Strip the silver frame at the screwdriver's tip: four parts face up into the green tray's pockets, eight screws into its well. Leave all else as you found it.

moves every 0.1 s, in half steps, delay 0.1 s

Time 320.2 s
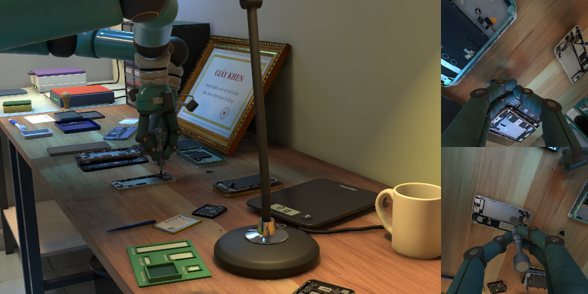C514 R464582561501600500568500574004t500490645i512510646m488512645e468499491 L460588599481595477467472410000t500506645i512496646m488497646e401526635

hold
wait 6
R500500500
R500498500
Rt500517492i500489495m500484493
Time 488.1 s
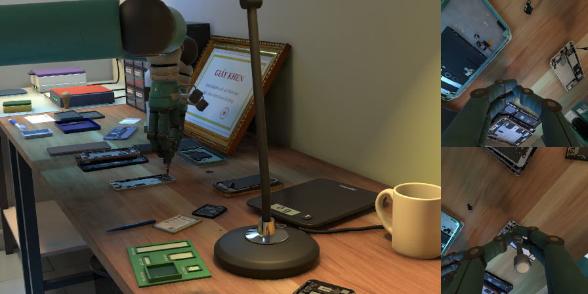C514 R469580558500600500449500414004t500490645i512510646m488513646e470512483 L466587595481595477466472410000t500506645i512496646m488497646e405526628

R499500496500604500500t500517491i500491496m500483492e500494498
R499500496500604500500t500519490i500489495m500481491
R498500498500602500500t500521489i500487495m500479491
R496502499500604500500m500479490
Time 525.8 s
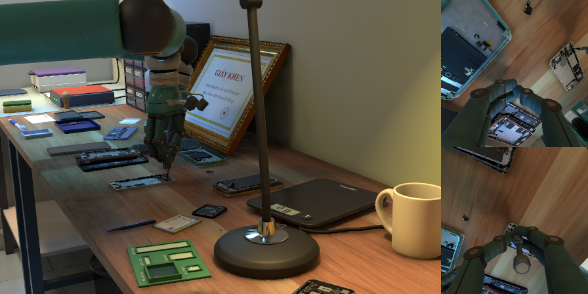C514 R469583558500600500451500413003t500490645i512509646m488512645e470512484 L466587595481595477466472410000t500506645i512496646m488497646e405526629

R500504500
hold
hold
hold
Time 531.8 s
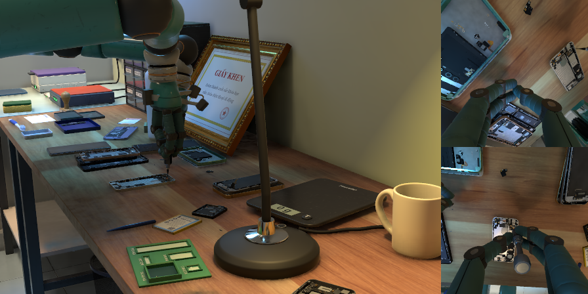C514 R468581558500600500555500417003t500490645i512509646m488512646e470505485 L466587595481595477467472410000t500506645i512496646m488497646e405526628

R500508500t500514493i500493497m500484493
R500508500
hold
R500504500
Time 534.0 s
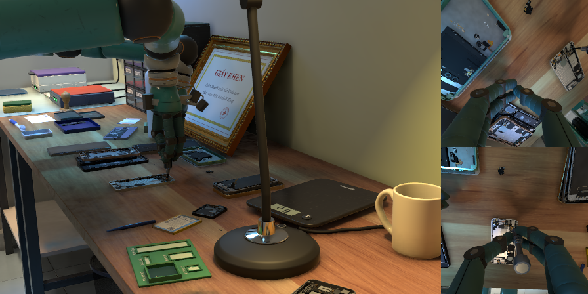C514 R468583558500600500555500416003t500490645i512509646m488512645e470507486 L466587595481595477467472410000t500506645i512496646m488497646e405526628

R500500498t500514493i500493497m500484493
R500502498
R500504500
R500504500
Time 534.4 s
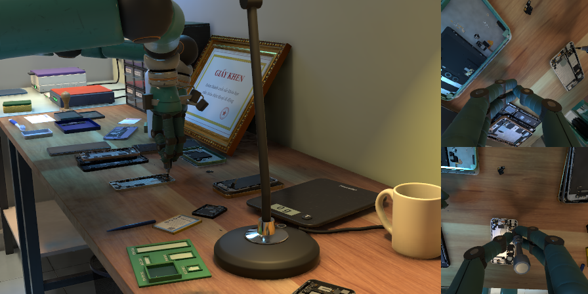C514 R468583558500600500555500416004t500490645i512510646m488512646e470507485 L466587595481595477466472410000t500506645i512496646m488497646e405526628

R500504500
Rt500517491i500491496m500482492
Rt500519490i500490496m500481491
Rt500521489i500488495m500479490
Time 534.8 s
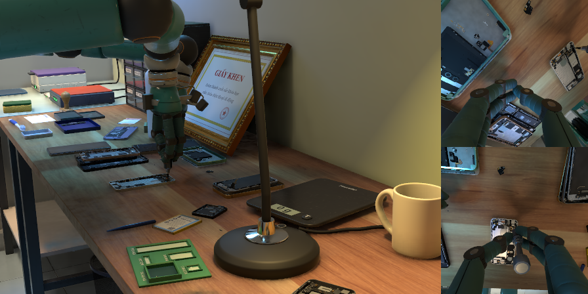C514 R468583558500600500555500416003t500490645i512510646m488512645e470507486 L466587595481595477467472410000t500506645i512496646m488497646e405526628

hold
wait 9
R500500500
R500498500
R500498500
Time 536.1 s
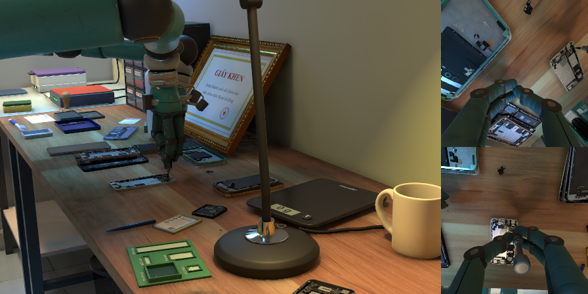C514 R468583558500600500555500416003t500490645i512509646m488512645e470507486 L466587595481595477466472410000t500506645i512496646m488497646e405526628

Rt500515492i500492497m500483492
R498500500t500514493i500493497m500484493
R498502500
R500504500
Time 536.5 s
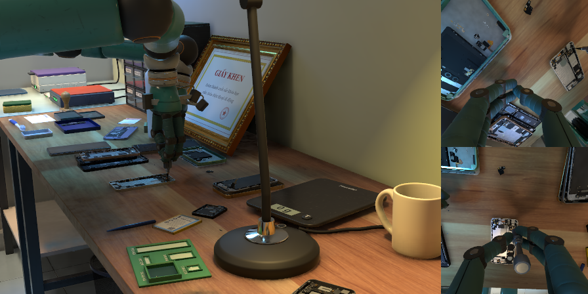C514 R468583558500600500555500416004t500490645i512510646m488512646e470507486 L466587595481595477466472410000t500506645i512496646m488497646e405526628

R500504500
R500504500
Rt500517492i500491497m500482492
Rt500519490i500490496m500481491
Rt500521489i500488495m500479490
hold
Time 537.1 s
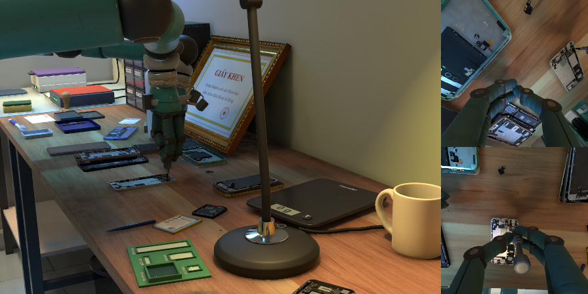C514 R468583558500600500555500416003t500490645i512509646m488512645e470507486 L466587595481595477467472410000t500506645i512496646m488497646e405526628

hold
hold
hold
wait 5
R500504500500470500500
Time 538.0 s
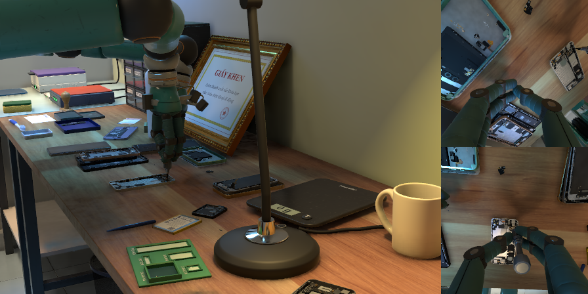C514 R468583558500600500555500416003t500490645i512509646m488512645e470507486 L466587595481595477466472410000t500506645i512496646m488497646e405526628

R498504500500438500500e500498500
R498504500500416500500
R498504500498404500500
R496504499498398500500
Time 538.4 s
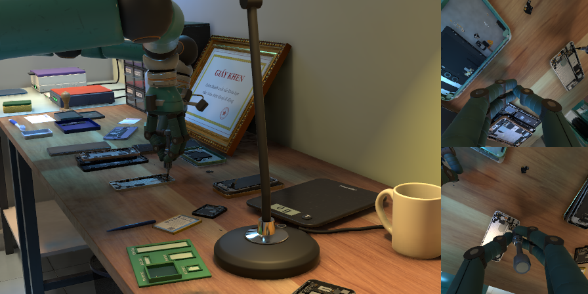C514 R468583558500600500587500450003t500490645i512509646m488512645e470507486 L466587595481595477466472410000t500506645i512496646m488497646e405526628

R496504499500396500500e500500500
R498504498500394500500
R497504496498394500500
R497504496498396500500
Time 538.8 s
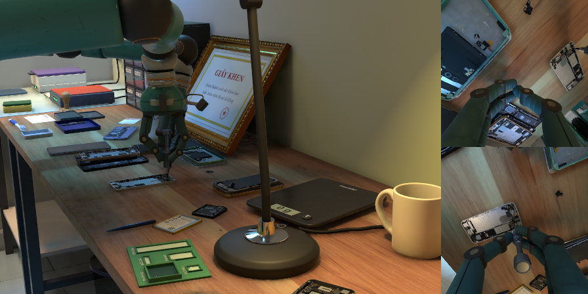C514 R467583558501600500597499524003t500490645i512509646m488512645e470507486 L466587595481595477466472410000t500506645i512496646m488497646e405526629

R497504496500404500500e500500498
R500504498500438502500
hold
hold
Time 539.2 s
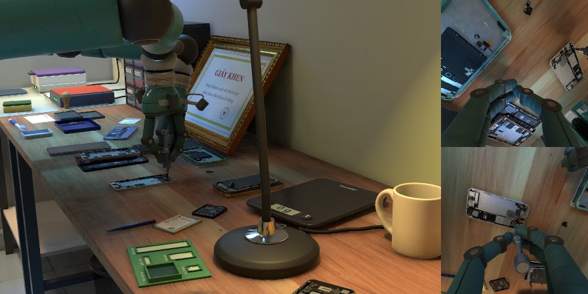C514 R467583558500600500570500571003t500490645i512509646m488512645e470507485 L466587595481595477467472410000t500506645i512496646m488497646e405526628

R500504500500498500500
hold
hold
hold
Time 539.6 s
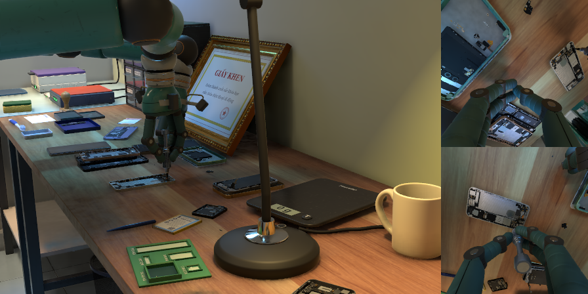C514 R467583558500600500570500572003t500490645i512509646m488512645e470508485 L466587595481595477466472410000t500506645i512496646m488497646e405526628

hold
hold
hold
hold
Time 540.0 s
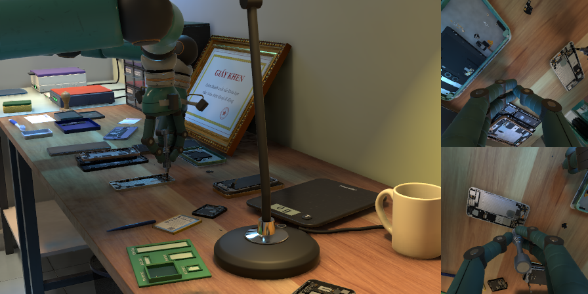C514 R467583558500600500570500572003t500490645i512509646m488512645e470508485 L466587595481595477466472410000t500506645i512496646m488497646e405526628

hold
hold
hold
hold
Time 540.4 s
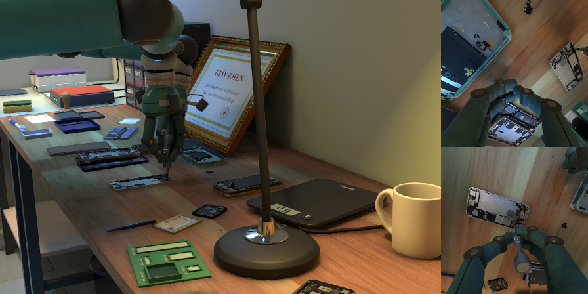C514 R467583558500600500570500572003t500490645i512509646m488512645e470508485 L466587595481595477466472410000t500506645i512496646m488497646e405526628

R500504498498472500500
R499504496498440500500
R499504496500416500500
R499504496500402500500
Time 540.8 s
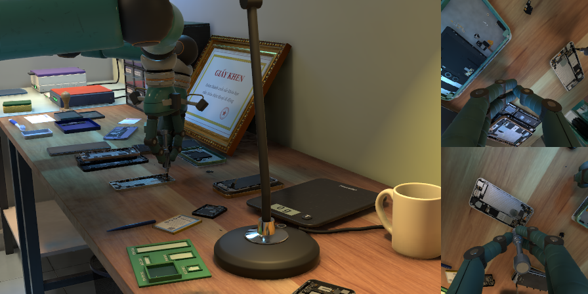C514 R467583557500600500539500592003t500490645i512509646m488512645e470508484 L466587595481595477467472410000t500506645i512496646m488497646e405526628

R502504498498396500500e500498500
R502504498498396500500
R502504498498396500500
R501504496500394500500
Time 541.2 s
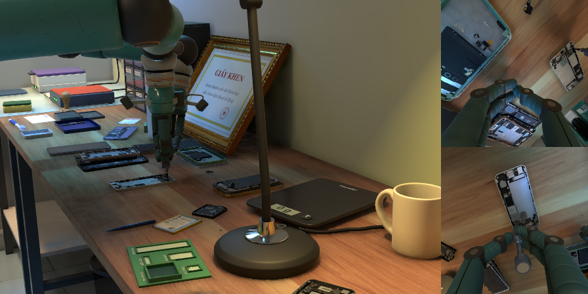C514 R467583557500600500474500597003t500490645i512509646m488512645e470508484 L466587595481595477467472410000t500506645i512496646m488497646e405526628

R502504498500394500500e500502500
R502504498498402500500
R502504500498438500500
R500504500
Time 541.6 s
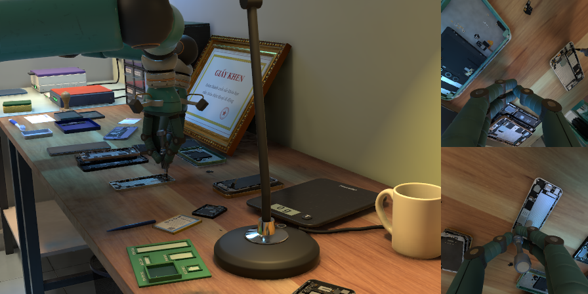C514 R468583557501600500416500554003t500490645i512509646m488512645e470509483 L466587595481595477467472410000t500506645i512496646m488497646e405526628

hold
hold
hold
hold
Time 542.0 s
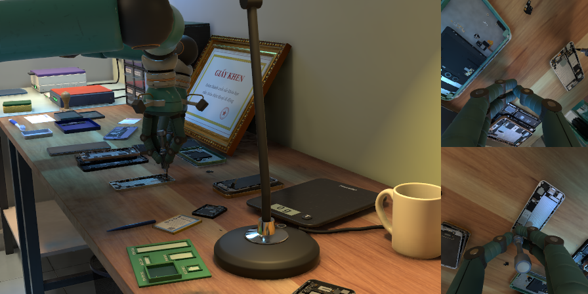C514 R468583557501600500415500553003t500490645i512509646m488512645e470509483 L466587595481595477467472410000t500506645i512496646m488497646e405526628

hold
hold
hold
hold
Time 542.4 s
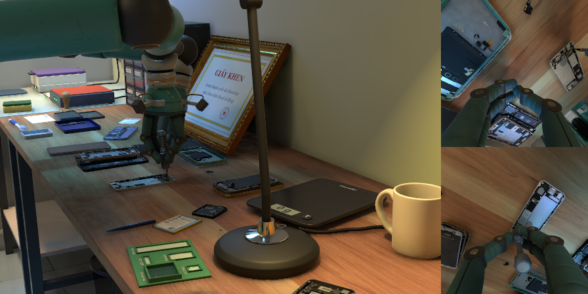C514 R468583557501600500415500553003t500490645i512509646m488512645e470509483 L466587595481595477466472410000t500506645i512496646m488497646e405526628

hold
hold
hold
R500504500500470502500
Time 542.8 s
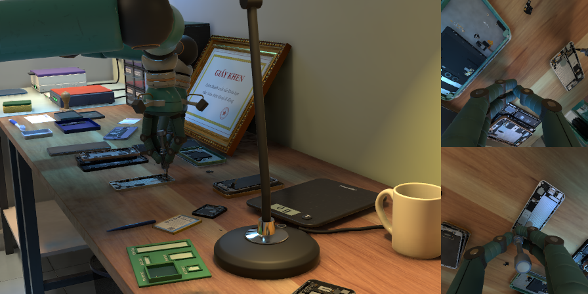C514 R468583557501600500415500553003t500490645i512509646m488512645e470509483 L466587595481595477466472410000t500506645i512496646m488497646e405526628

R502504500498438500500
R504504499498414500500e500500502
R502504500498402500500
R502504500500396500500
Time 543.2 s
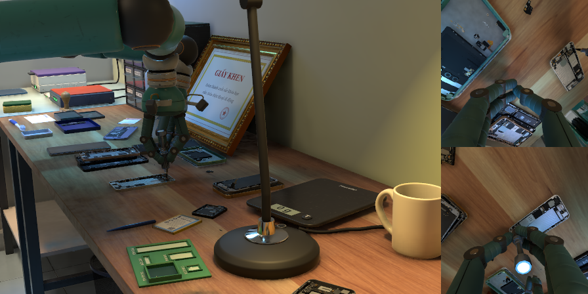C514 R468583557500600500400500499003t500490645i512509646m488512645e470509484 L466588595481595477467472410000t500506645i512496646m488497646e405526628

R502504502500394500500
R502504502498396500500e500502502
R500504502498396500500
R500504502498394500500
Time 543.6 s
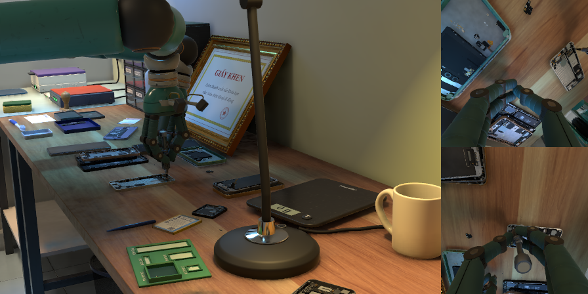C514 R469583557500600500429500430003t500490645i512509646m488512645e470510484 L466587595481595477466472410000t500506645i512496646m488497646e405526629

R500504502500402500500e499498506
R500504502500438500500
R500504500500476500500
Rt500518491i500490496m500481492
